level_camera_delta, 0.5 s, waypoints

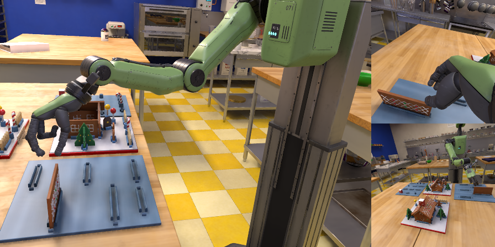R -291 344 649, 7 91 -41, -98 0 -18, 22, tips 15 28 125, 24 65 125, 6 65 126, -10 41 66. Base. Camera 471, 3 36 93, 100 -8 0

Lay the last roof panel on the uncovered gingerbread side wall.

R499501501500500500501t500500500m500500500r500500500 B500500542
